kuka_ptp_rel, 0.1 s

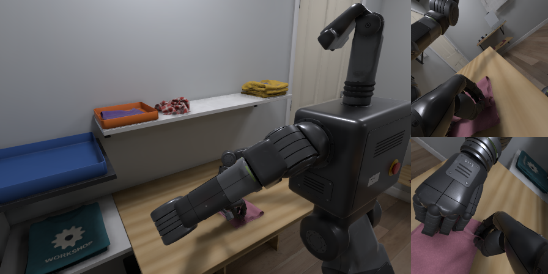R joints 59 -4 -83 52 74 -62 -36, 440 101 811, -6 -29 -96, 1 96 -29, 0, tips 17 42 122, 21 57 125, 4 56 124, -13 53 121, -28 55 109. L joints 38 50 -79 96 120 -30 -85, 330 95 810, 3 -36 -93, -7 93 -36, 0, tips 15 -42 122, 21 -56 125, 4 -57 125, -13 -53 122, -28 -55 109. Torso joints 389. Base. Camera -305 628 1493, 81 -47 -35, -52 -85 -5

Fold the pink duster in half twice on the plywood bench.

R: PTP_REL {A1 -1.12, A2 1.62, A3 1.53, A4 1.62, A5 1.21, A6 1.80, A7 -1.71}
R: GRIP(14.0)
R: SET_thumb({thumb_x -0.6, thumb_y -5.2, thumb_z 1.1})
R: SET_index({index_x 0.3, index_y 3.5, index_z 0.6})
R: SET_middle({middle_x 0.0, middle_y 2.1, middle_z 0.5})
R: SET_ring({ring_x 0.0, ring_y 2.1, ring_z 0.0})
R: SET_little({little_x 0.0, little_y 1.3, little_z 0.0})
L: PTP_REL {A1 4.43, A2 -0.09, A3 -4.74, A4 1.66, A5 -6.63, A6 1.13, A7 8.87}
L: GRIP(14.2)
L: SET_thumb({thumb_x -0.4, thumb_y 5.5, thumb_z 1.1})
L: SET_index({index_x 0.2, index_y -3.7, index_z 0.5})
L: SET_middle({middle_x -0.2, middle_y -2.2, middle_z 0.1})
L: SET_ring({ring_x 0.0, ring_y -2.3, ring_z 0.0})
L: SET_little({little_x 0.0, little_y -2.6, little_z 0.0})
